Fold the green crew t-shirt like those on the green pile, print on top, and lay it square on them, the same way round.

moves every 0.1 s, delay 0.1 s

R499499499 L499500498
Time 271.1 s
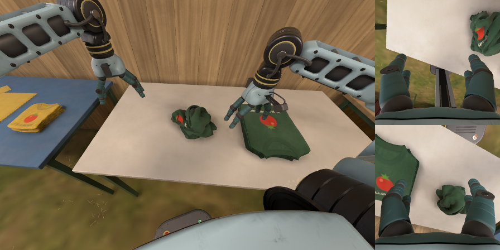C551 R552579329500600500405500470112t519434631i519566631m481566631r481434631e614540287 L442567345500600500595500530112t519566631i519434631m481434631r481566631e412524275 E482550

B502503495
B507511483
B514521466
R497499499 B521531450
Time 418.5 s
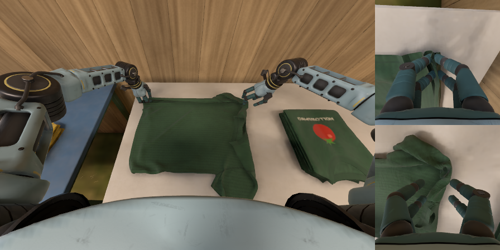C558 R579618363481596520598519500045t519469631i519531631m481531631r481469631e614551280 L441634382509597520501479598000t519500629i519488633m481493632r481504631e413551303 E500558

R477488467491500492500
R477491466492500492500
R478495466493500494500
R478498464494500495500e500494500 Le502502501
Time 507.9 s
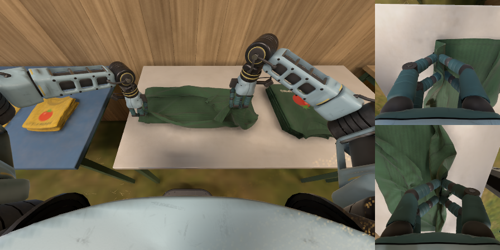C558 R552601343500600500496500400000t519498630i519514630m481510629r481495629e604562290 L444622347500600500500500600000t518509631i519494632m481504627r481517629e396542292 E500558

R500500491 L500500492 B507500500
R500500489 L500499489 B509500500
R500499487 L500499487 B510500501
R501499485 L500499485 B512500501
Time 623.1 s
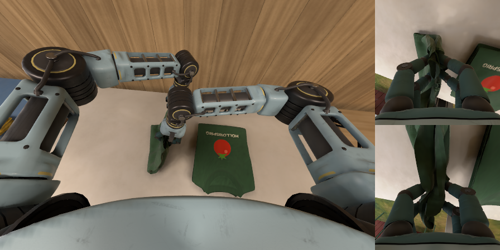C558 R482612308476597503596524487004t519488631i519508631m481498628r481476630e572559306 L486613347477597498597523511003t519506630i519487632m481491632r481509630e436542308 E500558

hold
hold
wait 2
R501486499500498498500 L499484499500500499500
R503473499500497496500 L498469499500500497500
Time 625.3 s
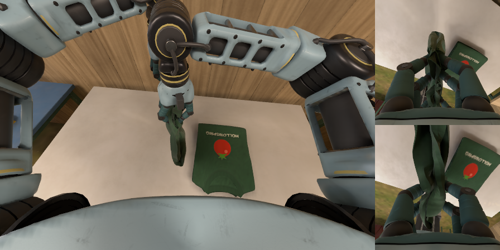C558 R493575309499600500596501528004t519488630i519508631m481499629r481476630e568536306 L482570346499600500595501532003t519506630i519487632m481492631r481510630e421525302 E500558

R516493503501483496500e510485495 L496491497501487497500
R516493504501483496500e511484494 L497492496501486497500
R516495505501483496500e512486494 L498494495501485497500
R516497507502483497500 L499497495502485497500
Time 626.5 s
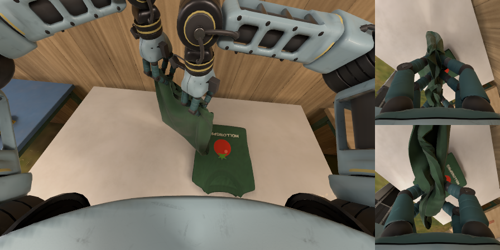C558 R509573318507599508564489576003t519488630i519508631m481499629r481477630e579530303 L480567342507599509567489574003t518506630i519487632m481492632r481509630e413523298 E500558

R514500511503482498500 L500500494502484498500
R511500512502482498500 L501499495502484498500
R509500515503483498500 L501499495503484499500
R507499516503483498500 L500499495503484499500
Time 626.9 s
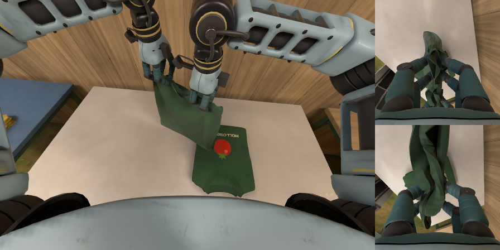C558 R514573322507599513547485587003t519488630i519508631m481499629r481477630e583531301 L480567341507599512552486584003t518506630i519487632m481492632r481509630e411521296 E500558

R507499516503483499500 L500499495503484499500
R507499516503483499500 L500499495503484499500
R507499516503483499500 L501499495503484499500
R507499516504483499500 L501499495503484500500
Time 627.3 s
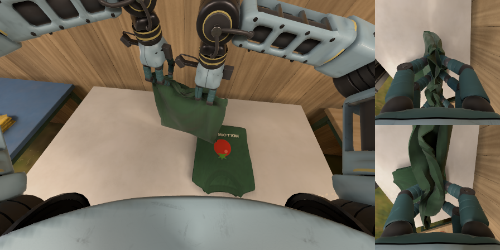C558 R516573328505598517529482594003t520489630i519507631m481499629r481477630e586532301 L480566340505598517536482592003t518506630i519487632m481492632r481509630e410520295 E500558

R508499516504483499500 L501500495503484500500
R508499516503483499500 L501500495503484500500
R507499516503483499500 L501499495503483499500
R506500515503483499500 L501499495503484499500
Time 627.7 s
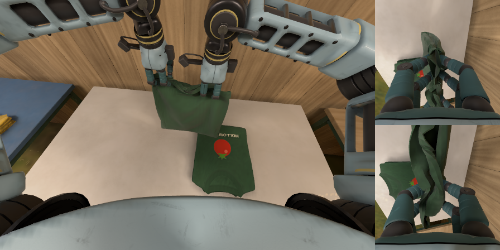C558 R518572334502598522510478597003t520489630i519507631m481499629r481477630e588533300 L480567339502598521518479596003t518506630i519487632m481492632r481509630e410519294 E500558

R505500511r500537480 L500499496502489499500
L500499497
R501499501501498500500 L500499498501498500500
hold
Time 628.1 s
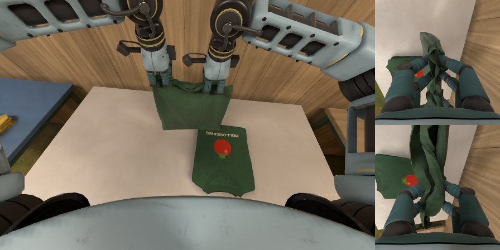C558 R520573338500597524498476597002t520489630i519507631m481499629r481477630e590534299 L481567338500597523506477597003t518506630i519487632m481492632r481509630e410518294 E500558

hold
R500499498
hold
hold
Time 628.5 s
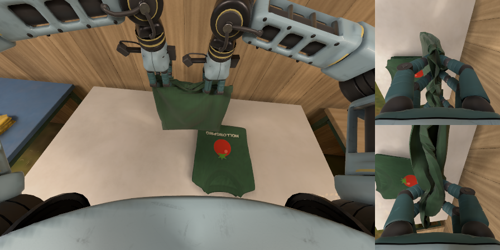C558 R520573338500597525498475597002t520489630i519507631m481499629r481477630e590534299 L481566338500597524506476597003t518506630i519487632m481492632r481509630e411517294 E500558

R500499497
hold
hold
hold
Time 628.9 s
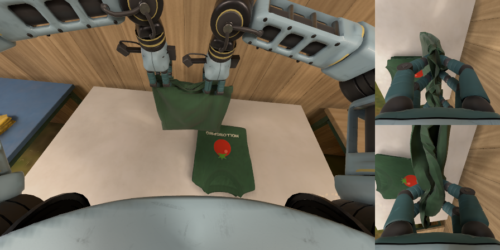C558 R520572338500597525498475597002t520489630i519507631m481499629r481477630e590534299 L481567338500597524506476597003t518506630i519487632m481492632r481509630e411517294 E500558

hold
hold
hold
hold
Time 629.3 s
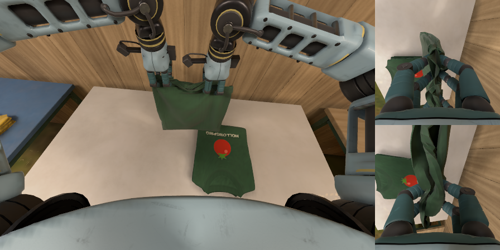C558 R520572338500597525498475597002t520489630i519507631m481499629r481477630e590534299 L481567338500597524506476597003t518506630i519487632m481492632r481509630e411517294 E500558

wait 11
B495496498
B486488493
R502499497500499500500 B473478486
B462470480
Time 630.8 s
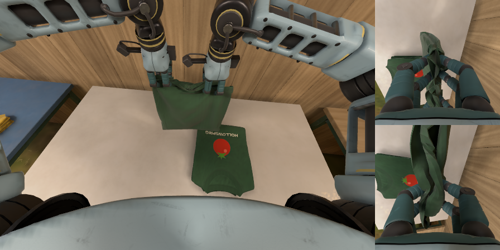C559 R520573337500597524498476597002t520489630i519507631m481499629r481477630e592534297 L481567338500597523506477597003t518506630i519487632m481492632r481509630e412517292 E500558

R507497493 B455465477
B452462476
B452462476
B456465478
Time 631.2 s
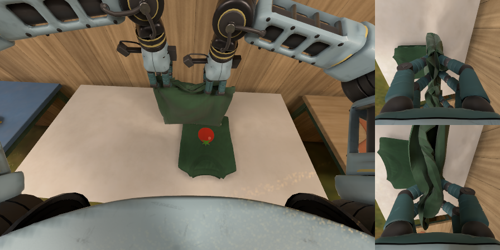C558 R520572337499597525497475597002t520489630i519507631m481499629r481477630e590534299 L481566337500597524506476597003t518506630i519487632m481492631r481509630e410517294 E500558

B464471481
B475480487
B487490493
hold
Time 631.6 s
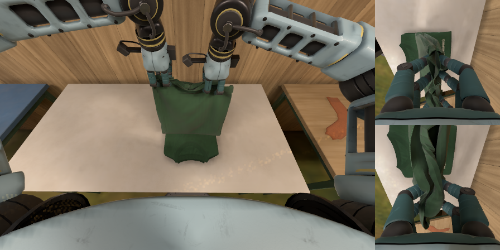C558 R519572338499597525497475597002t520489630i519507631m481499629r481477630e589534301 L480566339500597524506476597003t518506630i519487632m481492631r481509630e409518295 E500558

hold
hold
hold
hold
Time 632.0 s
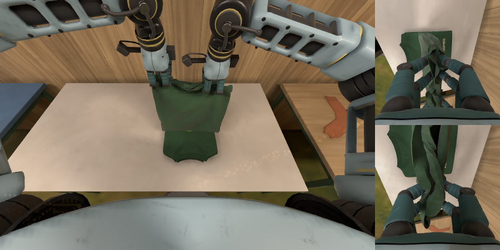C559 R520573338500597524497476597002t520489630i519507631m481499629r481477630e591534298 L481567338500597523506477597003t518506630i519487632m481492631r481509630e412518293 E500558

hold
hold
hold
hold
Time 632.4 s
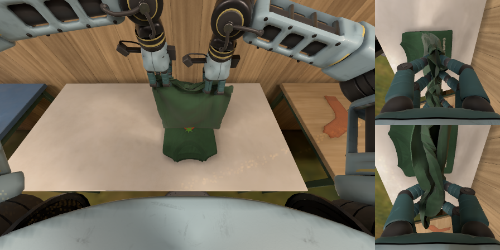C558 R520572338499597524497475597002t520489630i519507631m481499629r481477630e590534300 L480566338500597524506476597003t518506630i519487632m481492631r481509630e410517294 E500558

hold
hold
hold
hold
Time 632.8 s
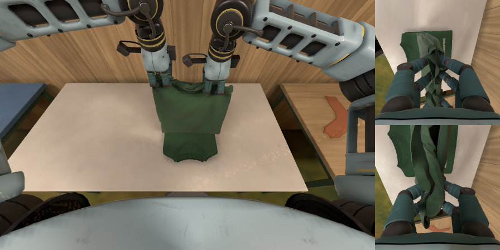C558 R520572338500597524497476597002t520489630i519507631m481499629r481477630e590534299 L481567338500597524506476597003t518506630i519487632m481492631r481509630e411517294 E500558

hold
hold
hold
hold
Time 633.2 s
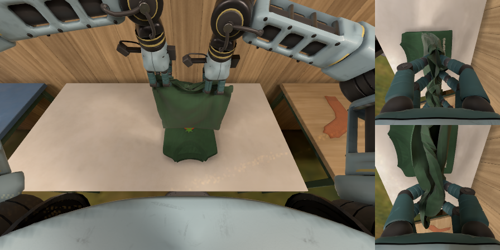C558 R520572338500597524497476597002t520489630i519507631m481499629r481477630e590534299 L481567338500597524506476597003t518506630i519487632m481492631r481509630e411517294 E500558

hold
hold
hold
hold
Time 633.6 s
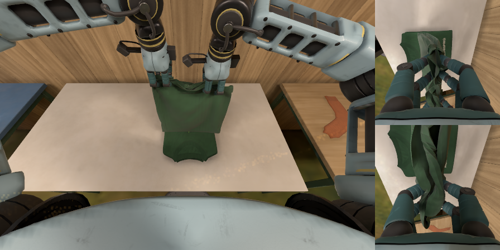C558 R520572338500597524497476597002t520489630i519507631m481499629r481477630e590534299 L481566338500597524506476597003t518506630i519487632m481492631r481509630e411517294 E500558

hold
hold
hold
R500500511 L500500511501500500500
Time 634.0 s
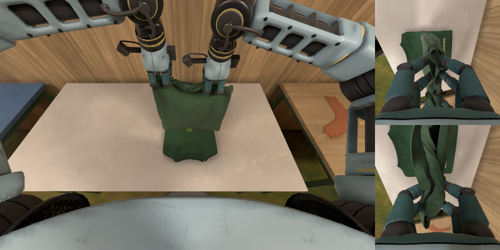C558 R520572338500597524497476597002t520489630i519507631m481499629r481477630e590534299 L481567338500597524506476597003t518506630i519487632m481492631r481509630e411517294 E500558

R499501523501500500500 L499501523
R499502534502500500500 L499502534502500500500
R499502537 L498503537502499500500
R499502538503499500500 L498502537503499500500
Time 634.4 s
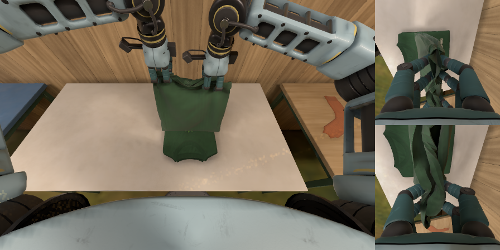C558 R519573344500597525497475597002t520489630i519507631m481499629r481477630e588535301 L480567345500597524506476597003t518506630i519487632m481492631r481509630e413519296 E500558

R499502536503499499500 L498502536503499500500
R499501536 L499501535503500500500
R499501536503500500500 L499501536503500500500
R499501537503500500500 L499501537504500500500
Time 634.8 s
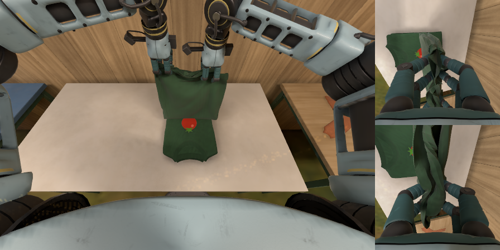C558 R519574357500596526497474596002t520489630i519507631m481499629r481477630e583535302 L480568357500596526506474596003t518506630i519487632m481492631r481509630e417521298 E500558

R499502537504500500500 L499502537
R499502537m500466468 L499502537504500500500
R499502537504500500500 L498502536
R499504536504499500500 L498504535504499499500
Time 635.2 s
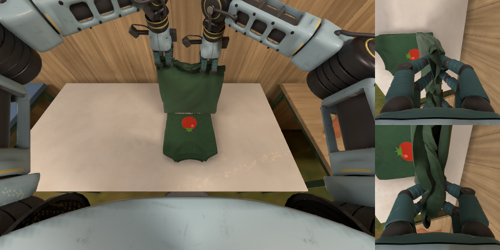C559 R519575369500596529497471596002t520489630i519507631m481499629r481477630e576536305 L480569370500596529506471596003t518506630i519487632m481492631r481509630e424523302 E500558

R499506535505499500500 L498507535505499499500
R499509535506499499500 L499509535506500500500
R498509532506500499500 L499510533506500500500
R499507523 L499507522m500542465
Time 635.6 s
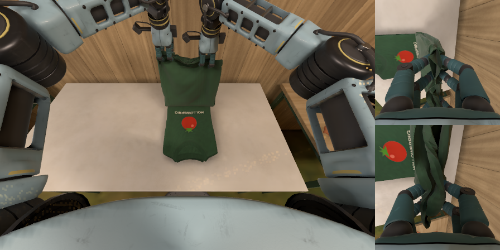C559 R518577382500595532497468595002t520489630i519508631m481499629r481477629e568537306 L479571382500595532506468594003t518506630i519487632m481492631r481509630e431527304 E500558

R499503511503500500500 L499504511
R500500502
hold
hold
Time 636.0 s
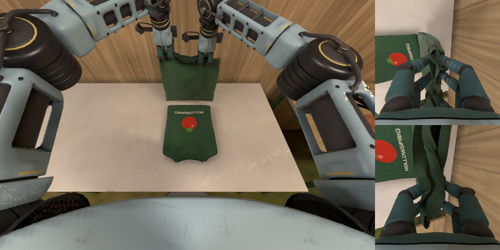C559 R518579388500594535497465594002t520489630i519508631m481499629r481477629e563538307 L479573388500594535506465593003t518506630i519487631m481492631r481509630e435529305 E500558

hold
L500499499501500500500
hold
hold
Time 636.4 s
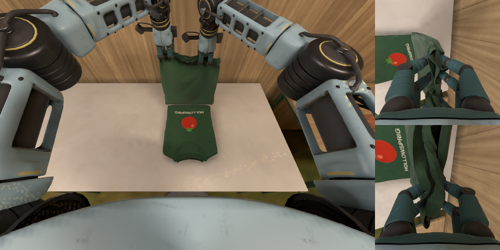C559 R518579388500593536497464593002t520489630i519508631m481499629r481477629e563538307 L479573389500593536506464593003t518506630i519487631m481492631r481510630e435529306 E500558

hold
hold
hold
hold
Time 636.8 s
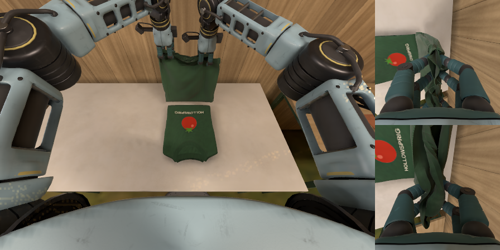C559 R518579388500593536497464593002t520489630i519508631m481499629r481477629e563538307 L479573389500593536506464593003t518506630i519487631m481492631r481510630e435529305 E500558

hold
hold
hold
hold
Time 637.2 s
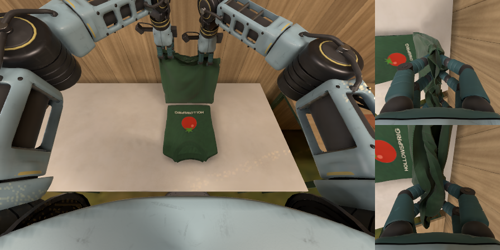C559 R518579388500593536497464593002t520489630i519508631m481499629r481477629e563538307 L479573389500593536506464593003t518506630i519487631m481492631r481510630e435529305 E500558

hold
hold
hold
hold
